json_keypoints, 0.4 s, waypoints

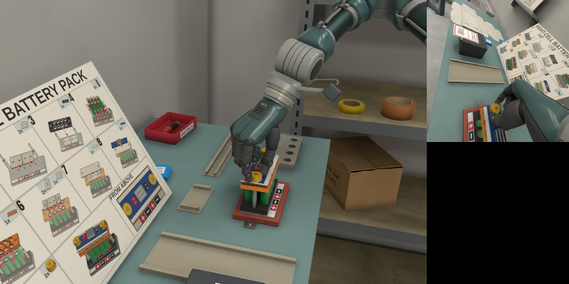R 450 -41 101, 0 0 -100, 58 81 0, 9, tips 15 30 125, 15 64 126, 6 43 74, -10 40 66, -21 39 59. Base. Camera 289 666 517, 30 -85 -44, -94 -33 0
{"arm": {"points": [449.7, -40.6, 221.5, 441.2, -52.7, 101.5, 457.9, -29.5, 101.4], "thumb": [15.0, 30.2, 124.9], "index": [15.2, 64.3, 126.0], "middle": [6.5, 43.5, 74.1], "ring": [-9.7, 40.2, 66.2], "little": [-21.0, 39.0, 59.5]}, "base": [0.0, 0.0, 0.000]}

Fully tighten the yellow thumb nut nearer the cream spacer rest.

{"arm": {"points": [450.1, -40.4, 220.9, 441.4, -45.4, 100.9, 459.6, -36.9, 101.0], "thumb": [16.9, 48.8, 118.6], "index": [18.2, 41.5, 118.1], "middle": [6.5, 43.5, 71.1], "ring": [-9.7, 40.2, 63.2], "little": [-21.0, 39.0, 57.5]}, "base": [0.0, 0.1, 0.001]}
